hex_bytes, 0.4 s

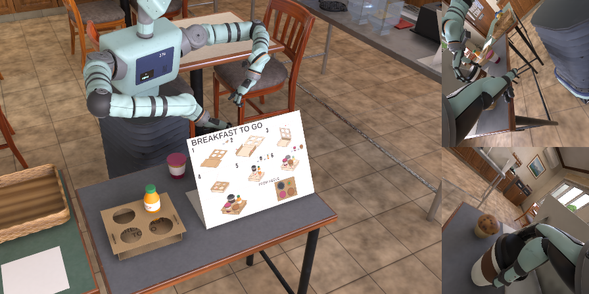R 14 952 1309, 19 98 -1, 98 -19 -8, 79, tips 13 -8 104, 18 84 105, 3 84 106. L 102 970 1607, 7 99 8, 63 -10 77, 0, tips 54 -81 67, 19 -56 81, 4 -58 86. Base. Camera 1853, 0 60 80, 100 -1 0

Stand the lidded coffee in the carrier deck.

70063C4B67F776AAD932A8008008008008008008008008008048027FE800800800FFF800800800800800800800800800800800800
